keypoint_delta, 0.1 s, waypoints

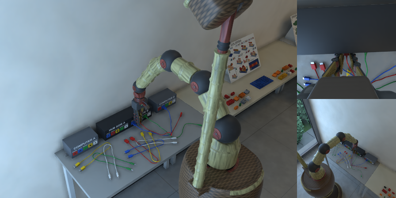R -27 1374 1561, 0 100 0, 76 0 65, 19. Base. Camera 1423, 2 61 79, 100 -3 0

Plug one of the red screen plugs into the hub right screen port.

R501500498507501507492501495 B500500500
